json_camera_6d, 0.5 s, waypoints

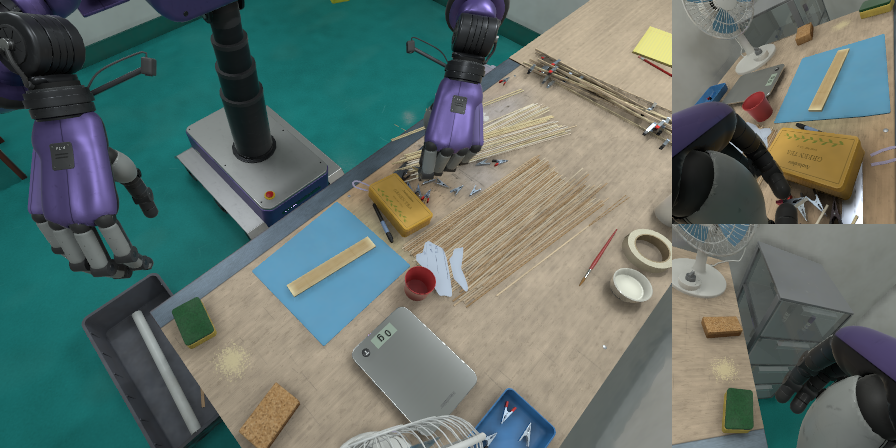R -366 19 744, 8 51 86, 7 85 -52, 88, tips 26 25 218, 37 139 219, 7 139 219, -22 140 212, -48 143 191. L 233 -144 1048, -11 56 82, 15 -81 57, 0, tips 27 -65 196, 31 -99 198, 11 -79 109, -17 -75 98, -39 -73 89. Camera 866, 0 -54 -84
{"right": {"position": [-0.366, 0.019, 0.744], "rotation": [0.994, -0.105, -0.033, 0.073, 0.854, -0.515], "gripper": 0.088, "thumb": [0.026, 0.025, 0.218], "index": [0.037, 0.139, 0.219], "middle": [0.007, 0.139, 0.219], "ring": [-0.022, 0.140, 0.212], "little": [-0.048, 0.143, 0.191]}, "left": {"position": [0.233, -0.144, 1.048], "rotation": [-0.983, -0.183, -0.004, 0.148, -0.808, 0.570], "gripper": 0.000, "thumb": [0.027, -0.065, 0.196], "index": [0.031, -0.099, 0.198], "middle": [0.011, -0.079, 0.109], "ring": [-0.017, -0.075, 0.098], "little": [-0.039, -0.073, 0.089]}}

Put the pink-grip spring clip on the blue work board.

{"right": {"position": [-0.367, 0.019, 0.745], "rotation": [0.994, -0.105, -0.033, 0.073, 0.854, -0.515], "gripper": 0.088, "thumb": [0.026, 0.025, 0.218], "index": [0.037, 0.139, 0.219], "middle": [0.007, 0.139, 0.219], "ring": [-0.022, 0.140, 0.212], "little": [-0.048, 0.143, 0.191]}, "left": {"position": [0.163, -0.108, 1.013], "rotation": [-0.983, -0.182, -0.015, 0.141, -0.810, 0.570], "gripper": 0.000, "thumb": [0.028, -0.070, 0.194], "index": [0.033, -0.095, 0.196], "middle": [0.011, -0.078, 0.109], "ring": [-0.018, -0.075, 0.097], "little": [-0.037, -0.072, 0.089]}}
